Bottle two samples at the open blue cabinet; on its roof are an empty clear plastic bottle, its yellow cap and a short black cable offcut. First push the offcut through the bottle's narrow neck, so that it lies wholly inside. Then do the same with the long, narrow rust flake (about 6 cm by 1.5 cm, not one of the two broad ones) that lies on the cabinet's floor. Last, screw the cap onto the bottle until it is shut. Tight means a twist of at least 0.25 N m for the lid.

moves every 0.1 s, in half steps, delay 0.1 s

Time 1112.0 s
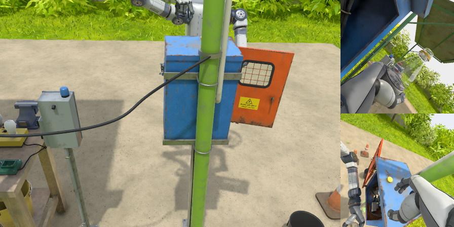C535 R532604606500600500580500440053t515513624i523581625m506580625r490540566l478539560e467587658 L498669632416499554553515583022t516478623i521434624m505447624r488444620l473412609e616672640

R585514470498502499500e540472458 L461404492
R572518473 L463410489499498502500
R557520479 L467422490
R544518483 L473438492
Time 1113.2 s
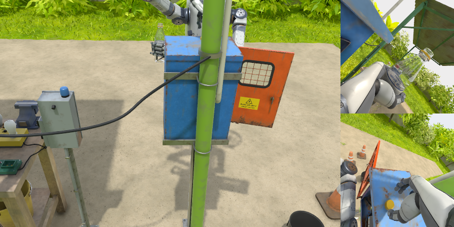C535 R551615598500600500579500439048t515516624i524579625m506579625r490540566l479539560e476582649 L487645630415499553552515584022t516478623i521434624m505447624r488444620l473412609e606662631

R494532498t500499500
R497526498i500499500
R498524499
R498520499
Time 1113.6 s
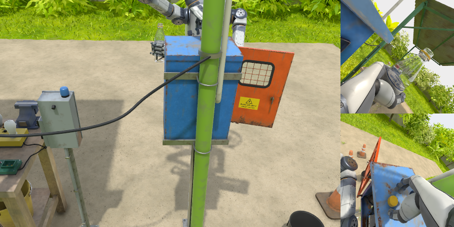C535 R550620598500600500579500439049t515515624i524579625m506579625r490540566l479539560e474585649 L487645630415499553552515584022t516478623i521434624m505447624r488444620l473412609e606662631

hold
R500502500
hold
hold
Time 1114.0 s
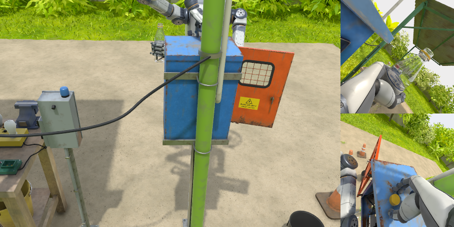C535 R550622598500600500579500439049t515515624i524579625m506579625r490540566l479539560e474585648 L487645630415499553552515584022t516478623i521434624m505447624r488444620l473412609e606662631

Rt500505500i500495500m500495500
hold
Ri500495500m500495500
Rt500504500i500495500m500495500
Rt500504500i500495500m500495500
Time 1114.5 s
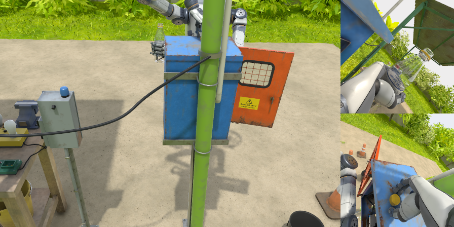C535 R550622598500600500579500439040t515519624i524573625m506574625r490540566l479539560e474585648 L487645630415499553552515584022t516478623i521434624m505447624r488444620l473412609e606662631

Rt500504500i500495500m500495500
Rt500504500i500495500m500495500
Rt500505500i500495500m500495500 Lt500492499i501502500r500499500
Rt500505500i500495500m500495500
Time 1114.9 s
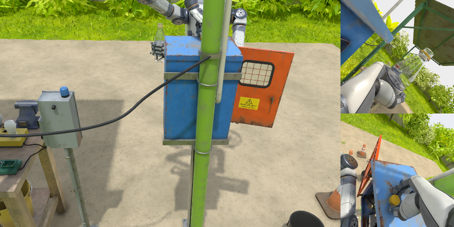C535 R550622598500600500579500439029t515524625i524567625m506568625r490540566l479539560e474585648 L487645630415499553552515584022t516478623i521434624m505447624r488444620l473412609e606662631

Rt499500500i500495500m500499500
Rt500508498i499497499m500497499l500500499
Rt502522494i498492497m500491496r500500498l500500498
Rt504533488i498487495m499486494r500500497l500500497
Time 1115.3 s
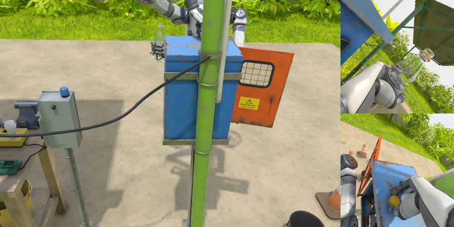C535 R550622598500600500579500439026t515525625i524564626m506566626r490540566l479539559e474585648 L487645630415499553552515584023t515478623i522433624m505447625r488443620l473412609e606662631

Rt503525492i498489496m499488495
Rt502525492i498488496m500487495r500500497l501500497
Rt502524492i498487496r500500497
Rm500487495l501501498
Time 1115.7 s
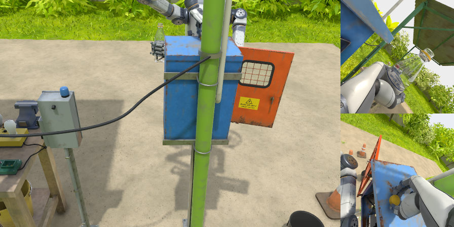C535 R550622598500600500579500439024t515527624i524564625m506566625r490540562l479539556e474585648 L487645630415499553552515584023t515478623i522433624m505447625r488443620l473412609e606662631

Rr500500497l500500498
hold
R500490500t502526491m500486494r500500497l500500498 L498502499
R500472500 L495506493
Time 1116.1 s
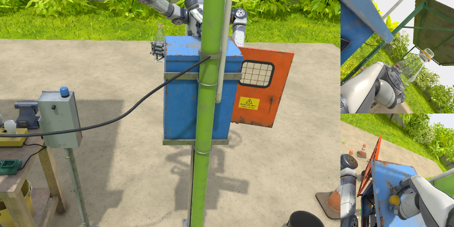C535 R550622598500600500579500439023t515527624i524564625m506566625r491540559l479539553e474585649 L487645629415499553552515584023t515478623i522433624m505447625r488443620l473412609e606662631

R499452502 L495510491t502492498
R495438503500498500500r499501499l500501499 L493510489
R478434508500490500500t503527491i497487496 L492510491
R454444517500476500500t503528490l500501499 L492510491t501493499r500499501
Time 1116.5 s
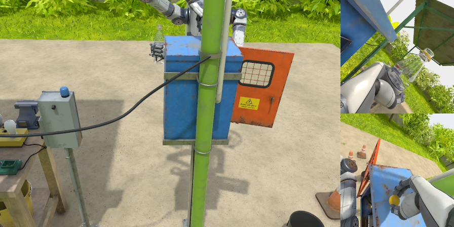C535 R549611598500600500580499440023t515527624i525564625m507566625r490541557l479540552e475582650 L486647627415499553552515584021t516477623i522433624m505447625r488443620l473412609e605662631

R436464521499468502500i497486496m499485494r500501499l500501499 L492510491
R429484523499464502500t503530489i498485495 L492512491
R430498524500462500500t503533487i498483494m499483493r500501499l500501499e469538507 L495508493
R432504523502462501500t504534486m499482492r500502499e475538503
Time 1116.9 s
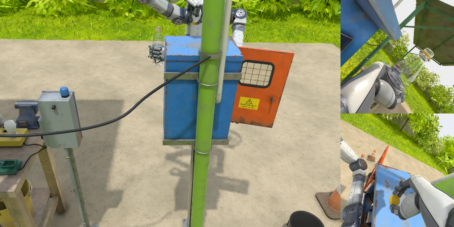C535 R535604603501600499592499462023t515527624i524564625m506566625r490542556l478541551e469588652 L484649626415499553552515584022t516477623i522433624m505447625r488442621l473412609e603661631

R432506523500464503500 L501500498
R430504524499464502500i496483494
R429502526499462502500
R430504524500462503500
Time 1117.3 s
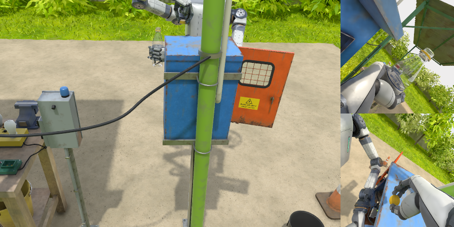C535 R518605609501600499600499493023t516527624i524564625m505566625r490543556l478542551e465594654 L484649625415499553552515584022t516477623i522433624m505447625r488442621l473412609e603661631

R433506524500464503500
R433508524499464502500
R440510522499468502500
R454514517502476501500
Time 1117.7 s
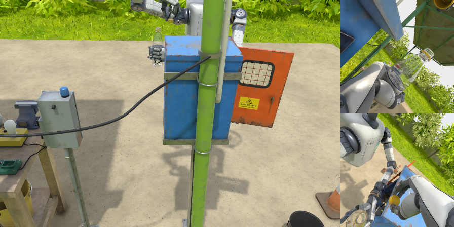C535 R505606614501600499598499517023t516527624i524564625m505566625r490543556l478542551e463597656 L484649625415499553552515584022t516477623i522433624m505447625r488442621l473412609e603661631

R466516511502480501500e496500512
R470516509500482503500e500480523
R470520509499484502500e499474530
R470526512499484502500e498480529 L500500500
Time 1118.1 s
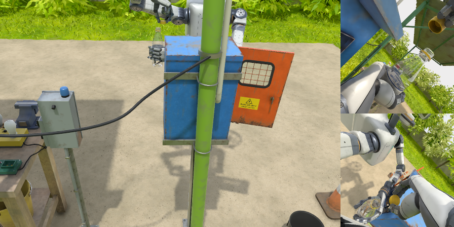C535 R496610617501600500594500533023t516527624i524564625m505566625r490543556l478542551e462595661 L484649625415499553552515584022t516477623i522433624m505447625r488442621l473412609e603661631

R478522508e498488519
R490510503502496501500
hold
R501500498500500500500
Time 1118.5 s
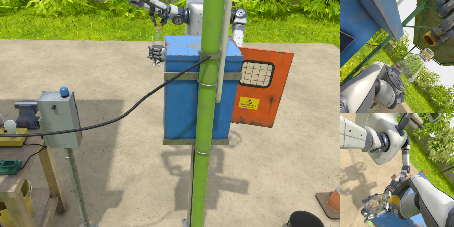C535 R493613618500600500593500538023t516527624i524564625m505566625r490543556l478542551e462593663 L484649625415499553552515584022t516477623i522433624m505447625r488442621l473412609e603661631

Rt502533486
R501502506
R500506513
R499508514
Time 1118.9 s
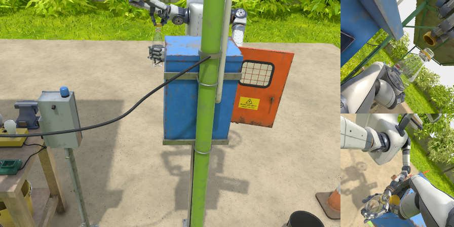C535 R493613619500600500593500538023t515527624i524564625m505566625r490543556l478542551e461594664 L484649625415499553552515584022t516477623i522433624m505447625r488442621l473412609e603661631

R500510516
R500512513
R499514512
R499516507
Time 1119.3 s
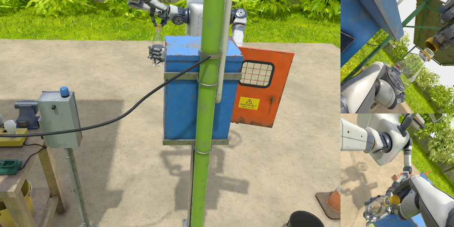C535 R493615622500600500593500538023t515527624i524564625m505566625r490543556l478542551e459598666 L484649625415499553552515584022t516477623i522433624m505447625r488442621l473412609e603661631

R500516503
R500516500 Lt502494500i499504499m500503499r500501500
R500518500
R500514500 L499494502500500500500
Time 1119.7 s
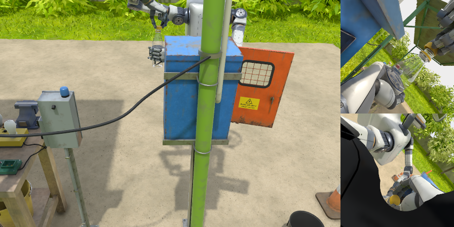C535 R493618623500600499593500538022t515528624i524564625m505566625r490543556l478542551e458600667 L484650625415499553552515584022t515478623i521434624m504447624r488442621l473412609e603661631

Lt503488498i500507499m500507499
R498506499
hold
hold
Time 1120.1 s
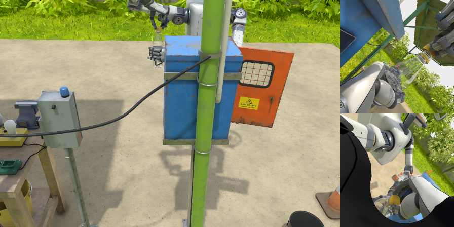C535 R493619623500600500593500538022t515528624i524564625m505566625r490543556l478542551e458600667 L484650625415499553552515584020t516477623i521437624m504449625r488443621l473412609e603661631

R500500500
R500494500
R497494500
R493496502
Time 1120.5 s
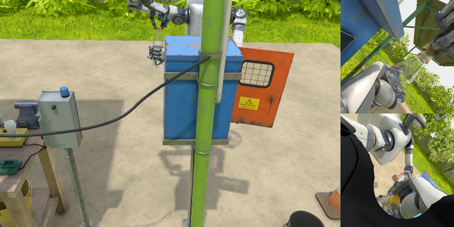C535 R493618623500600500593500538023t515528624i524564625m505566625r490543556l478542551e459599667 L484649625415498553552515584019t517477623i521437624m504449625r488443621l473412609e603661631

R492498504
hold
Lt500489499i500503500
hold
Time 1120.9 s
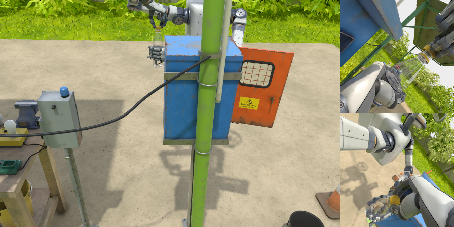C535 R492618623500600500593500538023t515528624i524564625m505566625r490543556l478542551e458600667 L484649625415499553552515584019t517477623i521437624m504450625r488443621l473412609e603661631

hold
R500496500
R500492500
L500500503504500501500
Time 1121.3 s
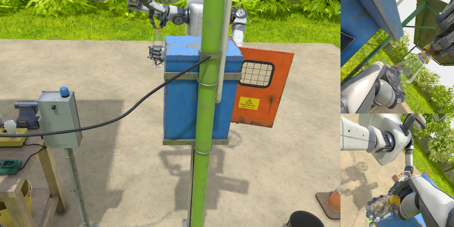C535 R492617623500600500593500538023t515528624i524564625m505566625r490543556l478542551e459599667 L484649625415499553552515584020t517477623i521436624m504450625r488443621l473412609e603661631

R500496503 L501500508510500500500
L500500510510500500500
hold
Rt504533487i497482493 Lt499489498
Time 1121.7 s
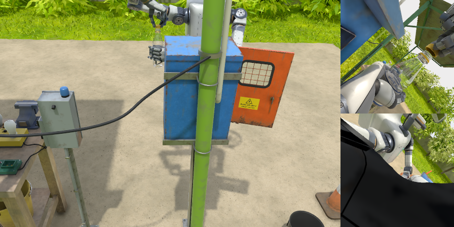C535 R492616624500600500593500538023t515528624i524564625m505566625r490543556l478542551e459599667 L484649627415496553552511585020t517477623i521436624m504450625r488443621l473412609e603663632

hold
R500502500
R499504502
R499504502
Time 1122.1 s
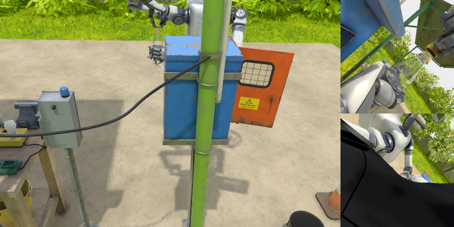C535 R492617624500600500593500538023t515527624i524564625m505566625r490543556l478542551e458599667 L484649627415496553552511585019t516477623i521436624m504450625r488443621l473412609e603663632

R499506502
R500510500
R500512500
R500512500
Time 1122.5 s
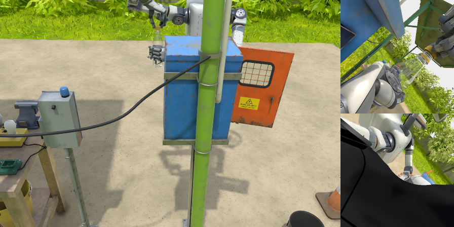C535 R492619624500600500593500538023t515527624i524564625m505566625r490543556l478542551e458601668 L484649627415496553552511585019t516477623i521436624m504450625r488443621l473412609e603663632

R500512500
R500510500 Li500505499m500506497
R500506500 L500498500
R500504500
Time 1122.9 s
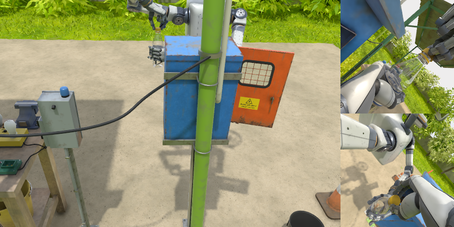C535 R492620624501600500593499538022t515527624i523564625m505565625r490543556l478542551e458602668 L484649627415496553552510585019t515477623i521437624m503450625r488443621l473412609e603663632

hold
hold
R500502500500542500500
R501502498503584500500
R500502500501600498500
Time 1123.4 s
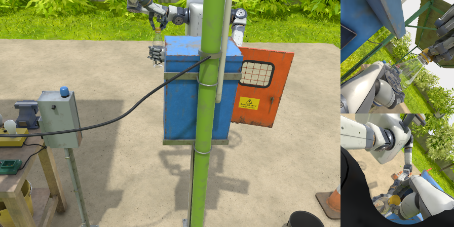C535 R492621624500600500598500518022t515527624i523563625m505565625r490543556l478542551e455608672 L484649626415495553552510585019t515477623i521437624m503450625r488443621l473412609e603663632

R501502498501602498500
R501502496502602497500
R501502496502604497500
R500502497501602498500
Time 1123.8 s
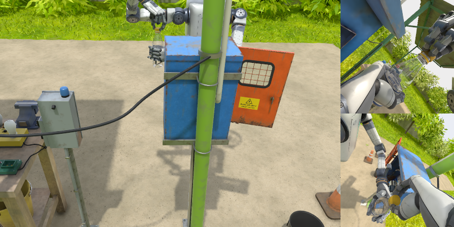C535 R492621623500600500578500437022t515527624i523563625m505565625r490543556l478542551e454623675 L484649627415495553552510585019t515477623i521437624m503450625r488443621l473412609e603663632

R498502499501602498500
R498502499502602497500
R500502497502600497500
R500504497503602500500
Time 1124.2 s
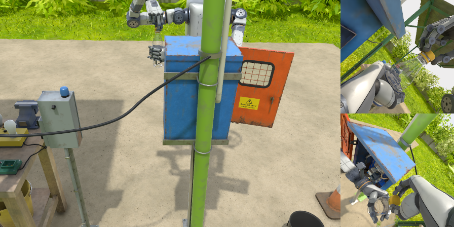C535 R492621623501600500513500401022t515527624i523563625m505565625r490543556l478542551e454624676 L484649627415495553552510585019t516477623i521437624m503451624r488443621l473412609e603662632

R500504497503600500500
R498504499501592498500
R498504499501584498500
R500504497501564498500e516424505
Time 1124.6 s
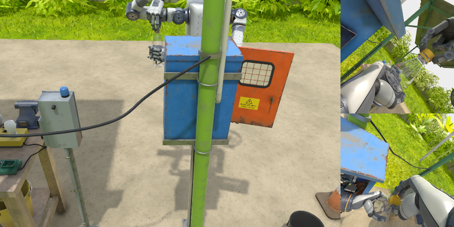C535 R491621623500600499447500415022t515527624i523563625m505565625r490543556l478542551e455608676 L484649627415495553552510585019t516477623i521437624m503451624r488443621l473412609e603662632

R498502499501534498500
hold
hold
R500504500
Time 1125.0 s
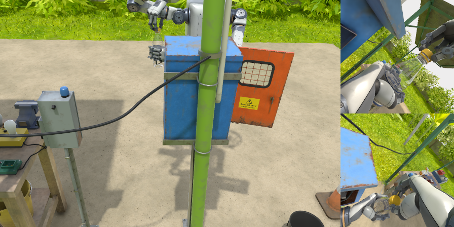C535 R491621623501600499435500424022t515527624i523563625m505565625r490543556l478542551e456603677 L484649627415495553552510585019t516477623i521437624m503451624r488443621l473412609e603663632

hold
Rt501520494i499490497m500490496
Rt500502500i500499500m500499500
Rt500498500i500502500m500502500
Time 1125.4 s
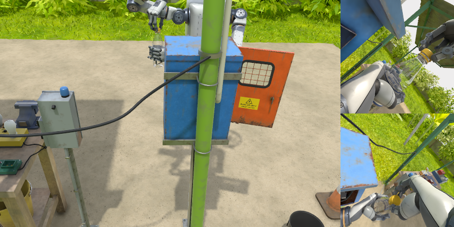C535 R491621622501600499435500424023t515526624i524563625m505565625r490543556l478542551e456602677 L484649627415495553552510585019t516477623i521437624m503451624r488443621l473412609e603663632

Rt500497500i500504500m500504500
Rt500493499i500510500m500510500r500499502l500499501
Rt501489499i500513500m500513500r500498504l500498504
Rm501509500r500496505l501497504
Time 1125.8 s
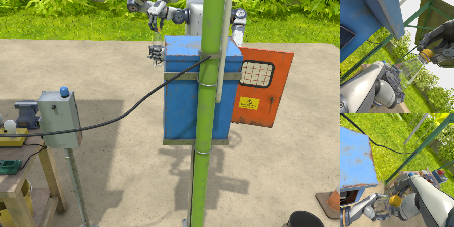C535 R491621622501600500435500424036t514520624i524570625m505572625r490543557l478541551e456603676 L484649627415495553552511584019t515477623i521437624m503451624r488443621l473412609e603663632

Rt500496500m501503500r500498506l501499505
Rt500501500r500500504
Rr500501503l500500502
Rr500500502l500500502
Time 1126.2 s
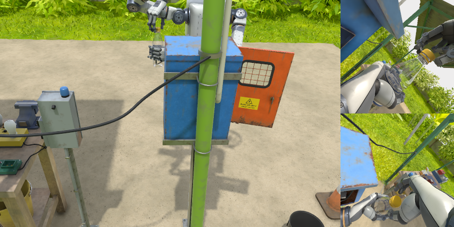C535 R491621622501600500435500424047t515515624i524578625m506577625r490540564l478539558e456603676 L484649627415496553552511585019t515477623i521437624m503451624r488443621l473412609e603663632

Rr500500502
Rr500500502l500500502
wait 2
R500500500499454502500
R502498501499408502500
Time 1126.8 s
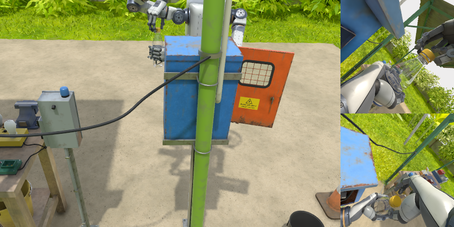C535 R492621623501600500455500411047t515516624i524578625m506577625r490541566l478539559e455607677 L484649627415496553552511585019t515477623i521437624m503451624r488443621l473412609e603663632

R499498502498392503500
R499500502498392503500
R502502501498390503500
R503500502498390503500
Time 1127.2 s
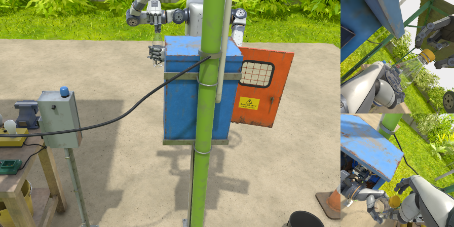C535 R492621623501600500525500403047t515516624i524578625m506577625r490541566l478539559e454626674 L484649627415496553552511585019t515477623i521437624m503451624r488443621l473412609e603663632

R500500503498392503500
R499500504498392503500
R499502502498390503500
R499502502496390502500
